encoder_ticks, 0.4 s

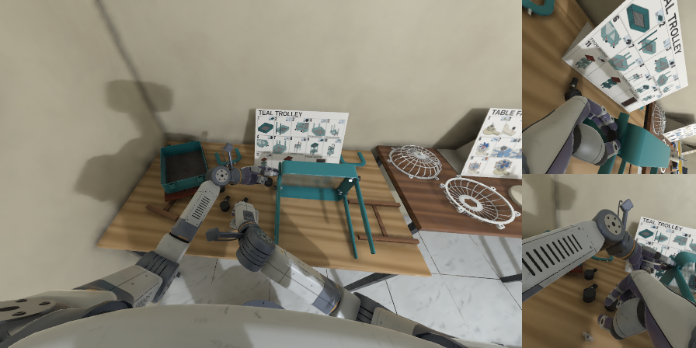R joints 12 7 -64 117 -22 -74 75, 398 127 118, 20 45 -87, 98 -3 21, 7, tips 15 31 124, 15 62 126, 6 44 75, -10 40 66, -21 39 60. L joints 20 13 -21 90 63 -55 76, 583 -10 160, -1 -100 -3, -75 -1 66, 14, tips 16 -31 124, 24 -60 125, 6 -61 125, -10 -43 55, -22 -42 50. Torso joints 690. Base. Head 5 49. Camera 127 7 678, 65 5 -76, 8 -100 0
2187,2128,1322,3378,1794,1209,2899,7,15,31,124,15,62,126,6,44,75,-10,40,66,-21,39,60,2272,2191,1808,3076,2770,1427,2909,14,16,-31,124,24,-60,125,6,-61,125,-10,-43,55,-22,-42,50,690,0,0,2048,2101,2608

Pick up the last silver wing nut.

2132,2098,1365,3309,1819,1248,2990,7,16,31,124,16,62,126,6,44,74,-10,41,66,-21,39,59,2273,2190,1807,3074,2770,1427,2908,0,16,-42,121,23,-55,123,6,-55,123,-10,-43,55,-21,-41,51,690,0,0,2048,2102,2608
